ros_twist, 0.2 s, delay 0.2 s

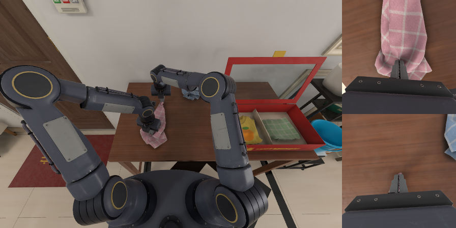R 595 58 39, 14 0 -99, 1 -100 0, 2. L 378 110 15, 0 0 -100, -32 -95 0, 2. Base. Head 0 54. Camera 46 1 650, 58 0 -81, 0 -100 0

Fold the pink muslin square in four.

right_twist: {linear: {x: -0.008, y: 0.003, z: 0.044}, angular: {x: 0.00, y: 0.00, z: 0.00}}
right_gripper: {position: 0.002}
left_twist: {linear: {x: -0.004, y: 0.000, z: 0.059}, angular: {x: 0.00, y: 0.02, z: 0.07}}
left_gripper: {position: 0.000}
cmd_vel: {linear: {x: 0.000, y: 0.000}, angular: {z: 0.00}}
head: {pan: 0.00, tilt: 0.00}
